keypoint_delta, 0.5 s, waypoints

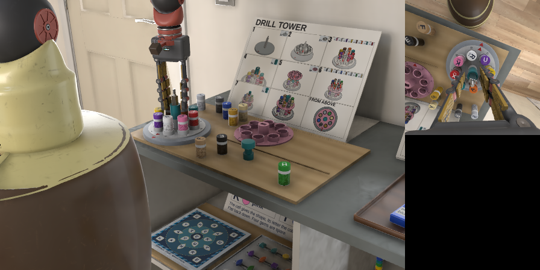R -98 450 1284, 0 100 0, -93 0 37, 40. Base. Camera 550, -2 40 92, 100 5 0

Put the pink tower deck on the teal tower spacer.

R507426500500500500500500500 B500500500
